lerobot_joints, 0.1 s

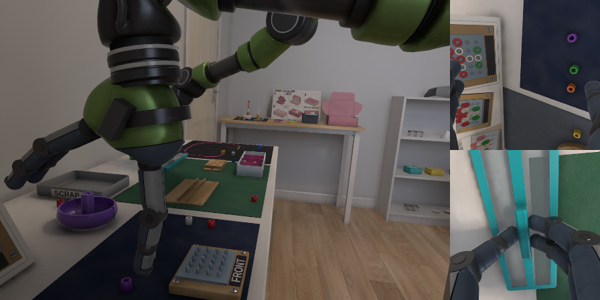R joints 20 28 42 26 -35 140, 641 -397 27, 0 0 -100, -100 -6 0, 8, tips 0 -14 146, 12 11 147, -12 11 147. L joints 8 -9 105 -1 -106 -8, 450 265 106, 50 0 -87, -87 0 -50, 126, tips 0 75 145, 12 -74 147, -12 -74 147. Torso joints 775. Base. Camera 257 520 233, 21 -96 -19, -97 -22 4
{"right_j1.pos": 20.2, "right_j2.pos": 28.4, "right_j3.pos": 41.7, "right_j4.pos": 26.1, "right_j5.pos": -35.3, "right_j6.pos": 139.8, "right_grip.pos": 6, "right_thumb_x.pos": 0.0, "right_thumb_y.pos": -14.1, "right_thumb_z.pos": 145.6, "right_index_x.pos": 11.5, "right_index_y.pos": 10.9, "right_index_z.pos": 147.2, "right_middle_x.pos": -11.5, "right_middle_y.pos": 11.2, "right_middle_z.pos": 146.8, "left_j1.pos": 8.0, "left_j2.pos": -9.3, "left_j3.pos": 104.9, "left_j4.pos": -1.5, "left_j5.pos": -105.5, "left_j6.pos": -8.3, "left_grip.pos": 100, "left_thumb_x.pos": 0.0, "left_thumb_y.pos": 75.2, "left_thumb_z.pos": 145.4, "left_index_x.pos": 11.5, "left_index_y.pos": -74.1, "left_index_z.pos": 146.5, "left_middle_x.pos": -11.5, "left_middle_y.pos": -74.1, "left_middle_z.pos": 146.5, "t1.pos": 775.2, "forward.pos": 0.0, "left.pos": 0.0, "turn_left.pos": 0.0}

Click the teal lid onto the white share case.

{"right_j1.pos": 20.2, "right_j2.pos": 28.4, "right_j3.pos": 41.7, "right_j4.pos": 26.2, "right_j5.pos": -35.3, "right_j6.pos": 139.8, "right_grip.pos": 0, "right_thumb_x.pos": 0.0, "right_thumb_y.pos": 18.9, "right_thumb_z.pos": 125.6, "right_index_x.pos": 11.5, "right_index_y.pos": -13.2, "right_index_z.pos": 133.2, "right_middle_x.pos": -11.5, "right_middle_y.pos": -15.8, "right_middle_z.pos": 132.8, "left_j1.pos": 8.0, "left_j2.pos": -9.3, "left_j3.pos": 104.9, "left_j4.pos": -1.5, "left_j5.pos": -105.5, "left_j6.pos": -8.3, "left_grip.pos": 100, "left_thumb_x.pos": 0.0, "left_thumb_y.pos": 75.2, "left_thumb_z.pos": 145.4, "left_index_x.pos": 11.5, "left_index_y.pos": -74.1, "left_index_z.pos": 146.5, "left_middle_x.pos": -11.5, "left_middle_y.pos": -74.1, "left_middle_z.pos": 146.5, "t1.pos": 775.2, "forward.pos": 0.1, "left.pos": -0.1, "turn_left.pos": 0.0}
